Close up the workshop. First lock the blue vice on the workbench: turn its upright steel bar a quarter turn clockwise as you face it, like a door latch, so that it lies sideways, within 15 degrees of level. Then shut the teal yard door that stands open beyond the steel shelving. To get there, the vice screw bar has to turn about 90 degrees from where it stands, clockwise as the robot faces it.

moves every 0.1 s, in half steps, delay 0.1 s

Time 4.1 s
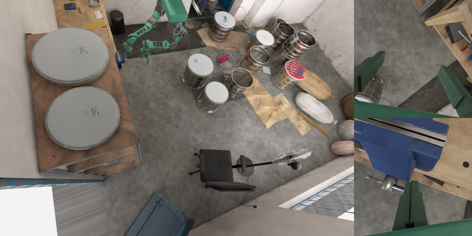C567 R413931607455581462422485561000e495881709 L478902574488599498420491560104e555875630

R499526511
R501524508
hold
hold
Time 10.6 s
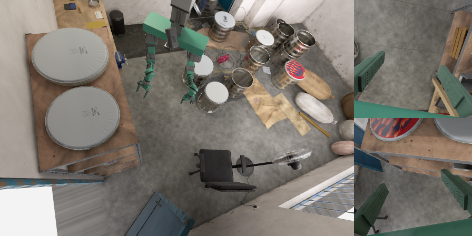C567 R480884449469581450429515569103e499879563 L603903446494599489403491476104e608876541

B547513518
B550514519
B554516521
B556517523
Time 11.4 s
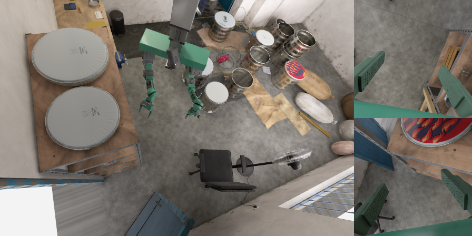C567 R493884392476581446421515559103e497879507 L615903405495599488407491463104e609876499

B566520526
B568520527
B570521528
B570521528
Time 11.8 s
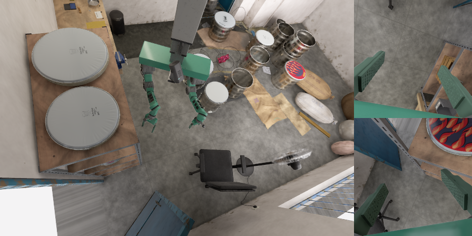C567 R505884357480581444416515552103e500879472 L626903380496599488411491456104e612876473

B570521528
B570521527
B570521528
B571521528
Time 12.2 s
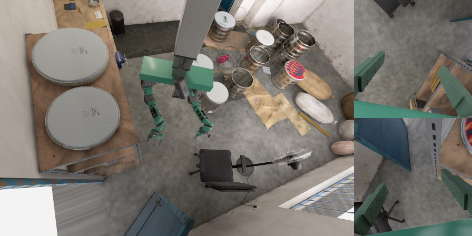C567 R521884321485581443412515545103e505879436 L639902355497599488415491449104e617876446

B570521528
B569521527
B568520527
B566520526
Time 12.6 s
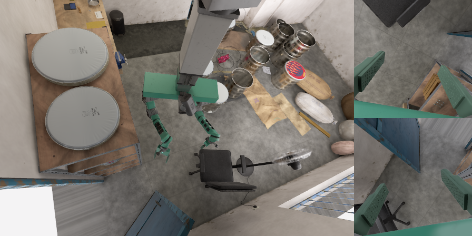C567 R540884286490581442408515537103e515879399 L655903330498599487420491441104e625876420

B565520526
B563518525
B561517524
B559518524
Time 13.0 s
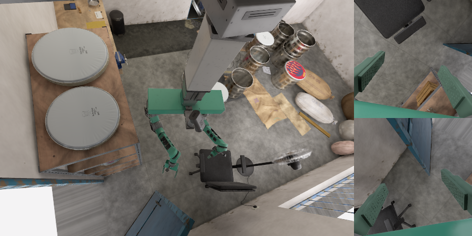C567 R560884256495581441406516530103e526879367 L672902309499599487424491435104e634876396

B556517523
B553516521
B550514520
B547513519
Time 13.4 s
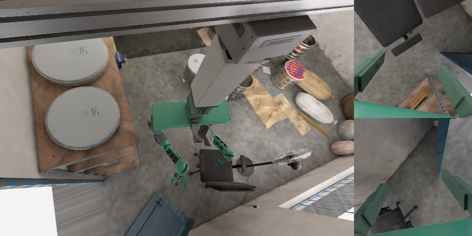C567 R580884231499581441404515523103e538879339 L687902292500599487429491430104e644876375

B545513517
B541512516
B536511515
B532509513
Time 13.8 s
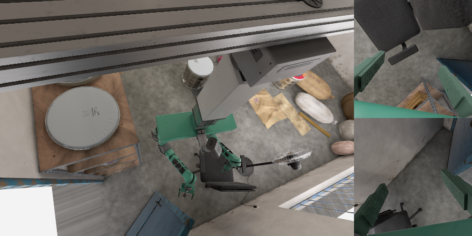C567 R597884212502581441403516518103e548879318 L700902278501599487433491426104e652876360

B529508511
B525507510
B521506508
B517505506
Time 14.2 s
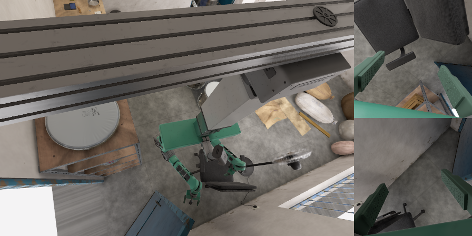C567 R608884200504581441402515514103e556879304 L709902270501599487436491424104e658876350

B512503505
B507502503
hold
hold
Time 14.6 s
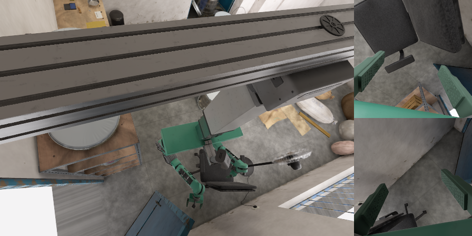C567 R613884196505581441402515513103e559879298 L713902267501599487437491423104e661876346

hold
hold
hold
E496499
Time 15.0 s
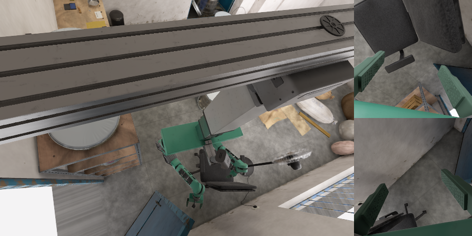C567 R613884196505581441402516513103e559879299 L713902267501599487437491423104e661876346

E480497
E456493
E428489
E400484
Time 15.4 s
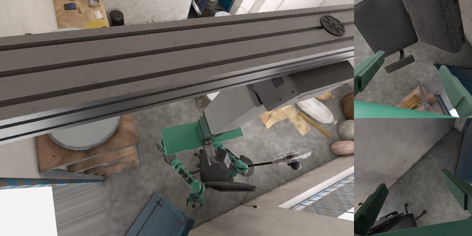C567 R613884196505581441402516513103e559879298 L713902267501599487437491423104e661876346

E375480
E356477
E343475
E335473
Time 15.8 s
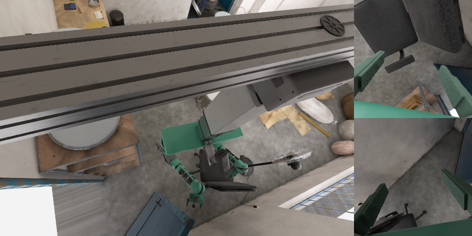C567 R613884196505581441402515513103e559879298 L713902267501599487437491423104e661876346

E334473
E339474
E352477
E370479
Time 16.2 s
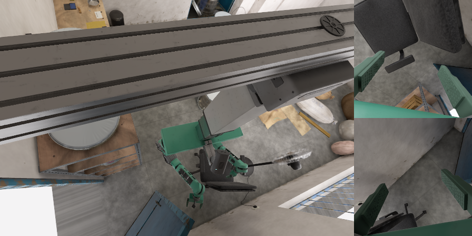C567 R613884196505581441402515513103e559879298 L713902267501599487437491423104e661876346

E395483
E422488
E453493
hold
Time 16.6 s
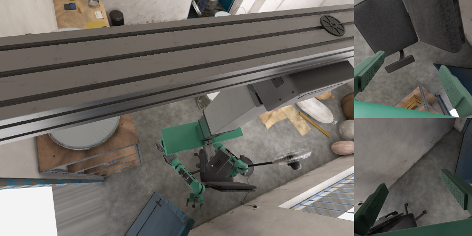C567 R613884196505581441402515513103e559879298 L713902267501599488437491423104e661876346

hold
hold
hold
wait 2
R476480499500510503500
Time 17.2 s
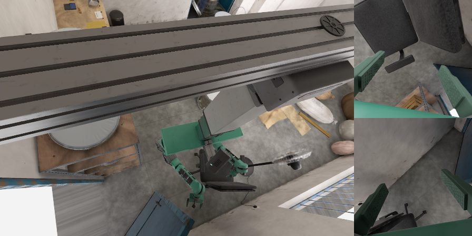C567 R613884196505581441402516513103e559879298 L713902267501599488437491423104e661876346

R448458496501520504500
R427440492499530506500
R417434490501536507500
R413432488499538508500
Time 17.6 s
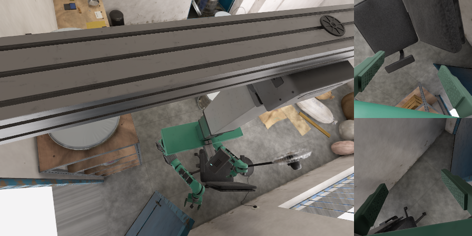C567 R604877195496581441404513524103e560877297 L713902267501599487437491423104e661876346

R413436485499538508500
R412442484500540510500
R415446484502540509500
R417450480499540508500
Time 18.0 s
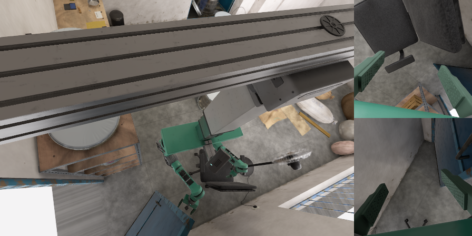C567 R587864192476580445413508549103e561870292 L713902267501599487437491423104e661876346

R421456479499538508500
R424462476499538508500
R429466476499538508500
R436472475501534507500
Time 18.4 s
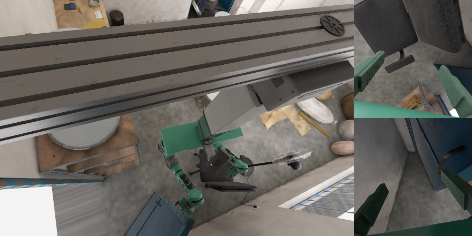C567 R570855188458578454429504571103e562862285 L713902267501599487437491423104e661876346

R445478477501530507500
R455486480499524506500
R466492484499518506500
R481494490500510503500
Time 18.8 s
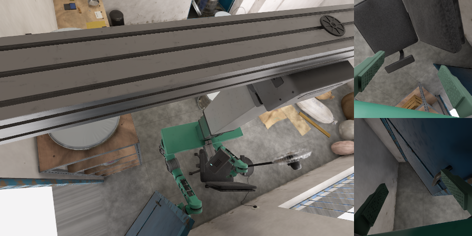C567 R559850183445576465446501584103e563855278 L713902267502599487437491423104e661876346

hold
R500500500
hold
hold
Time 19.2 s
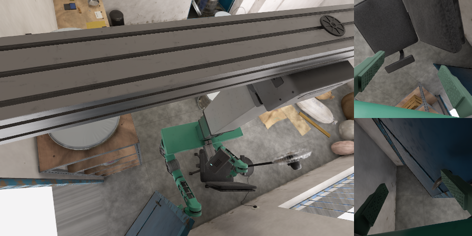C567 R556850182443575467450500587103e563854276 L713902267501599487437491423104e661876346

R485500510
R469500522
R459500528500502500500
R457500530e482524519 Le500498500
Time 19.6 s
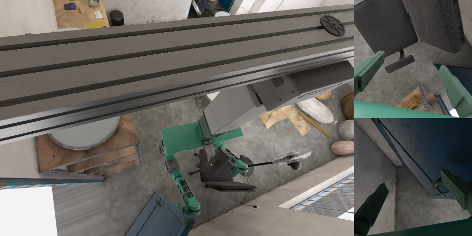C567 R553849184443575467450500587103e561855278 L713902267501599487437491423104e661876346

R448500534500502503500
R427500544
R409500553499504506500
R396500556499504506500
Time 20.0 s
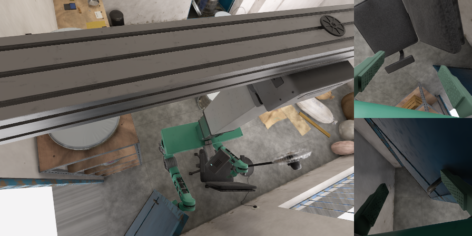C567 R544849191442575467451501587102e557860283 L713902267501599487437491423104e661876346

R389500557498504507500
R386500554
R387500551499504506500
R386500546498504504500
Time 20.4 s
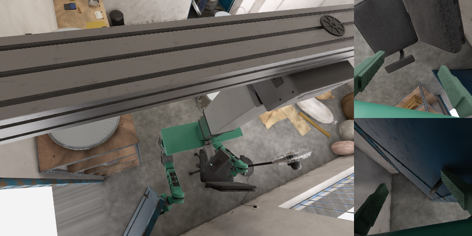C567 R522850202439572467452500588103e551867293 L713902267501599488437491423104e661876346

R383500543499504506500
R383500541499504506500
R381500537499504506500
R382500532498504504500
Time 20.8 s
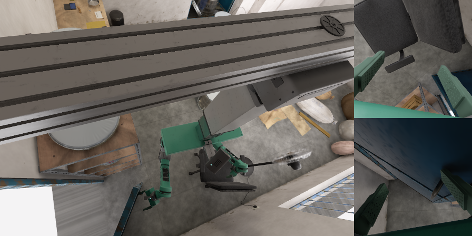C567 R499850211437570467454500589103e546872298 L713902267501599487437491423104e661876346

R381500527497504505500
R380500523498504507500
R379500519499504506500
R377500517498504504500
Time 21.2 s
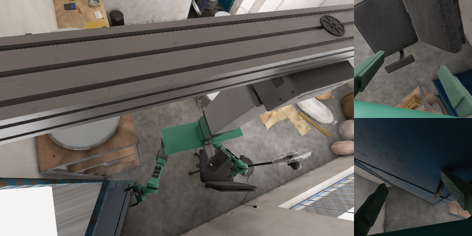C567 R475850216434568468456500590103e541875298 L713902267501599487437491423104e661876346

R376498513498504504500
R377498510498504507500
R379498503
R378500499497502505500
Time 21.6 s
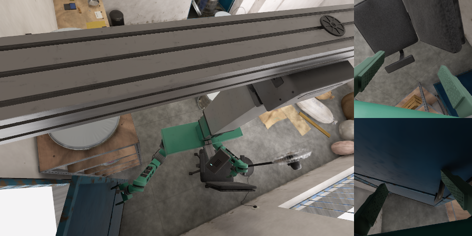C567 R450850219431566469459500591103e533875293 L713902267501599487437491423104e661876346

R378500493497502505500
R379500490499504506500
R382500488499504506500
R385498482498502504500
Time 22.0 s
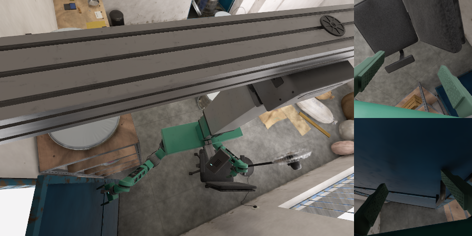C567 R425850219429563469461500592103e521872288 L713902267501599487437491423104e661876346

R394500480497502505500
R404500480
R416502478498502504500
R426500478
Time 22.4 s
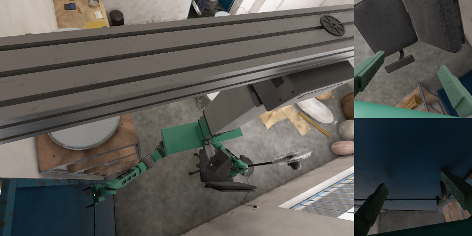C567 R402850216427561470462500593103e510866283 L713902267501599487437491423104e661876346

R434500479498502504500
R442500480
R452500479
R459500482500500503500
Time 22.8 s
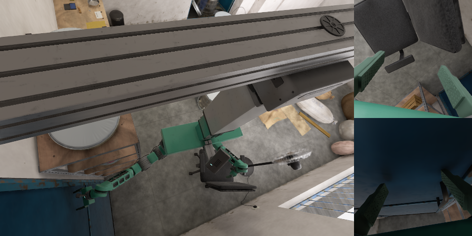C567 R388850212425559471464500593103e502860279 L713902267501599487437491423104e661876346

R466500484
R470500488
R474500490498500501500
R477500490
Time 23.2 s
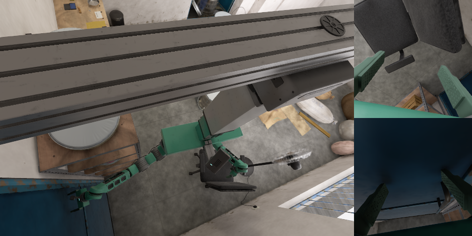C567 R380850209424558471464500593103e497856277 L713902267501599487437491423104e661876346

R480500491
R484500493
R489500496
hold
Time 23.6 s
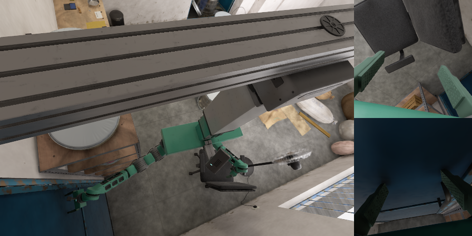C567 R377850208424558471464500593103e495853276 L713902267502599488437491423104e661876346

hold
R515500503
R543500512
R576502518
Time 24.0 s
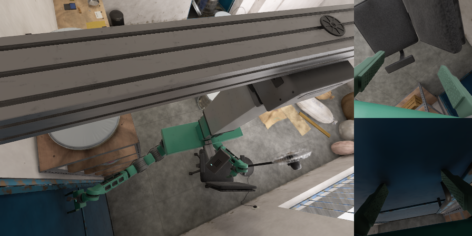C567 R377850208424558471465500594103e495853276 L713902267501599487437491423104e661876346

R593502520500500500500
R594500517
R588498513
R577500509
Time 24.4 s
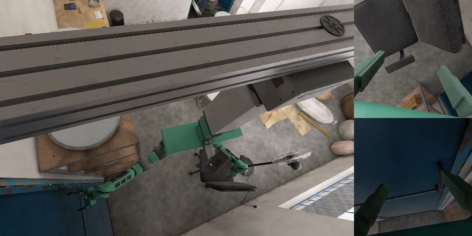C567 R394850212423557471464500593103e505863280 L713902267502599488437491423104e661876346

R565500507
R537500504
R514500501
R503500500
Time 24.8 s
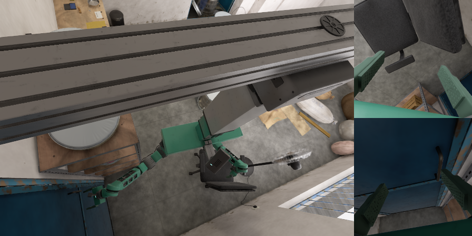C567 R406850214424557471464500593103e513868283 L713902267502599488437491423104e661876346

hold
hold
hold
hold
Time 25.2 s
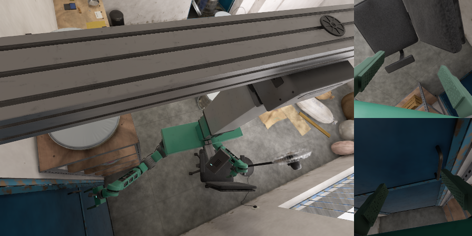C567 R407850214424558471464500593103e513869283 L713902267501599488437491423104e661876346

hold
hold
hold
hold
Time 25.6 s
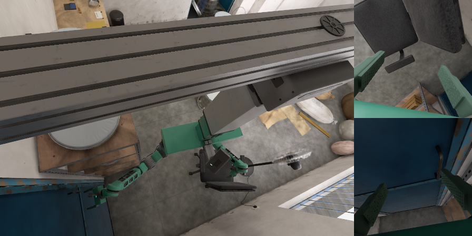C567 R407850214424558471464500593103e513869283 L713902267501599487437491423104e661876346

hold
hold
hold
hold
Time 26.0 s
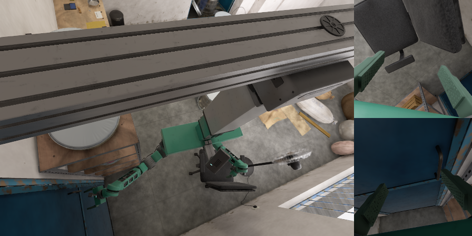C567 R407850214424558471464500593103e513869283 L713902267501599487437491423104e661876346

done
